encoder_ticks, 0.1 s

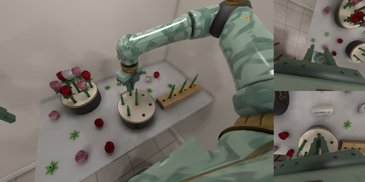R joints 119 39 -116 110 123 -84 75, 473 -172 136, 2 1 -100, 28 -96 -1, 11. L joints 125 52 -94 122 -110 116 -140, 410 210 274, 6 1 -100, 13 -99 0, 34. Torso joints 278. Base. Camera 159 -37 509, 57 -31 -76, -48 -88 0
3399,2489,728,3300,3448,1088,2898,11,3476,2637,975,3441,792,3364,450,34,278,0,0,2048

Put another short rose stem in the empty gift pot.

3399,2485,726,3296,3452,1083,2899,28,3476,2637,975,3441,792,3364,450,34,278,0,0,2048
